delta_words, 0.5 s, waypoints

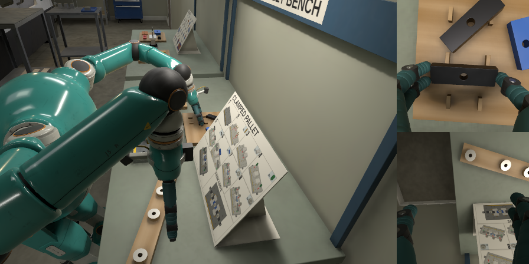R -46 403 349, 0 100 0, -17 0 99, 126, tips 0 -75 146, 12 74 147, -12 74 147. L 25 625 1045, 34 94 6, 16 0 -99, 90, tips 0 54 145, 12 -51 147, -12 -54 146. Base. Camera 663, 2 56 83, 100 -3 0

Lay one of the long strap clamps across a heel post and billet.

R right 0i500500500m500500500 L up 9 near 1 tipnear 1 close 18t500486500i500514500m500515501 B500500500
